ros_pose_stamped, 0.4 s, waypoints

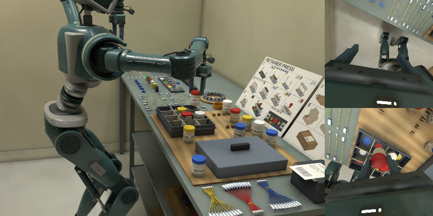R 447 -240 153, 0 0 -100, 51 -86 0, 44. L 240 259 324, 0 0 -100, 0 -100 0, 110. Base. Camera -271 -1431 566, 40 85 -34, 91 -41 4
right_pose: {position: {x: 0.4470, y: -0.2402, z: 0.1526}, orientation: {x: 0.964, y: 0.267, z: -0.001, w: 0.001}}
right_gripper: {position: 0.0436}
left_pose: {position: {x: 0.2399, y: 0.2586, z: 0.3244}, orientation: {x: -1.000, y: 0.000, z: 0.000, w: 0.000}}
left_gripper: {position: 0.1100}
base: {forward: 0.0000, left: 0.0000, turn_left: 0.000}

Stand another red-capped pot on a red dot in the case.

right_pose: {position: {x: 0.4473, y: -0.2385, z: 0.1299}, orientation: {x: 0.964, y: 0.265, z: 0.001, w: -0.001}}
right_gripper: {position: 0.0397}
left_pose: {position: {x: 0.2397, y: 0.2584, z: 0.3245}, orientation: {x: -1.000, y: 0.000, z: 0.000, w: 0.000}}
base: {forward: 0.0000, left: -0.0001, turn_left: 0.000}
